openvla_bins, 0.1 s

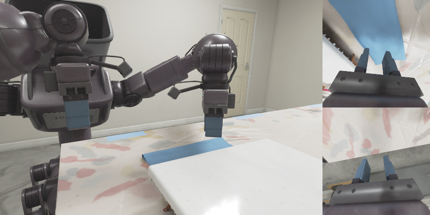R -164 24 383, 5 99 12, 46 9 -89, 36. L 131 56 498, 0 99 16, 16 -16 97, 36. Camera 1147, 1 -97 -24

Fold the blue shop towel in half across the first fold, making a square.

120 127 127 128 128 128 97 118 129 125 128 142 131 89
